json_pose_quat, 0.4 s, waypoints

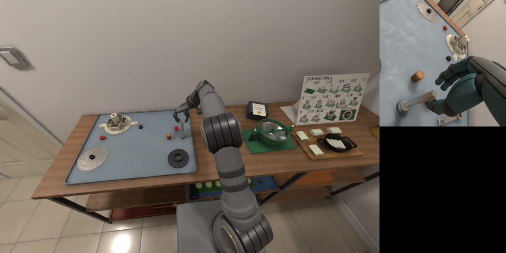R 546 139 144, 0 0 -100, 25 97 0, 26, tips 13 20 104, 20 58 105, 5 58 105. Base. Head -6 47. Camera 19 151 660, 68 -7 -73, -10 -99 0
{"arm": {"position": [0.546, 0.139, 0.144], "rotation": [0.001, -0.124, -0.992, 0.000], "gripper": 0.026, "thumb": [0.013, 0.020, 0.104], "index": [0.020, 0.058, 0.105], "middle": [0.005, 0.058, 0.105]}, "base": [0.000, 0.000, 0.000], "head": [-0.101, 0.820]}

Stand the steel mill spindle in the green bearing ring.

{"arm": {"position": [0.545, 0.140, 0.128], "gripper": 0.015, "thumb": [0.013, 0.025, 0.104], "index": [0.020, 0.051, 0.105], "middle": [0.005, 0.052, 0.105]}, "head": [-0.103, 0.820]}
